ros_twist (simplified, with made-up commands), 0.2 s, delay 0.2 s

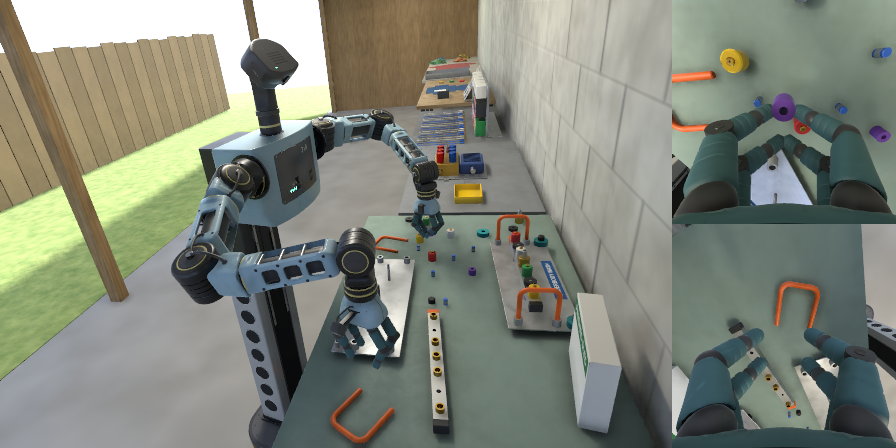R 473 -402 1033, 0 0 -100, -99 16 0, 41, tips 19 -28 131, 19 29 131, -19 28 131, -19 -28 131. L 402 305 923, 0 1 -100, 98 -20 0, 16, tips 19 16 130, 19 -17 131, -19 -5 127, -19 5 127. Base. Camera 754 -967 1607, -44 79 -43, 89 43 -12

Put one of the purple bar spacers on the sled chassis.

right_twist: {linear: {x: 0.000, y: -0.002, z: -0.001}, angular: {x: 0.00, y: 0.00, z: 0.00}}
right_gripper: {position: 0.041}
right_thumb: {thumb_x: 0.000, thumb_y: 0.000, thumb_z: 0.000}
right_index: {index_x: 0.000, index_y: 0.000, index_z: 0.000}
right_middle: {middle_x: 0.000, middle_y: 0.000, middle_z: 0.000}
right_ring: {ring_x: 0.000, ring_y: 0.000, ring_z: 0.000}
left_twist: {linear: {x: -0.020, y: -0.294, z: 0.033}, angular: {x: 0.00, y: 0.00, z: 0.00}}
left_gripper: {position: 0.001}
left_thumb: {thumb_x: 0.000, thumb_y: 0.000, thumb_z: 0.000}
left_index: {index_x: 0.000, index_y: 0.000, index_z: 0.000}
left_middle: {middle_x: 0.000, middle_y: 0.000, middle_z: 0.000}
left_ring: {ring_x: 0.000, ring_y: 0.000, ring_z: 0.000}
cmd_vel: {linear: {x: 0.000, y: 0.000}, angular: {z: 0.00}}
